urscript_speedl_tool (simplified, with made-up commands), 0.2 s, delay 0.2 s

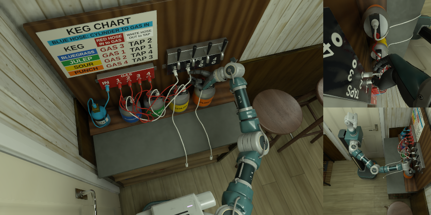R 151 934 615, -89 16 43, 2 95 -31, 21, tips 14 29 124, 23 64 125, 6 65 125, -10 41 64, -22 39 58. Base. Camera 2057, 0 91 42, 100 0 0

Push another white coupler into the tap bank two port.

speedl(in_tool([-0.002, 0.007, -0.004, 0.00, 0.00, 0.00]), a=5)
rq_move(228)
set_thumb([0.000, 0.000, 0.000])
set_index([0.000, -0.013, 0.000])
set_middle([0.000, -0.017, -0.005])
set_ring([0.000, 0.000, 0.000])
set_little([0.000, 0.000, 0.000])
set_base([0.000, 0.000, 0.00])
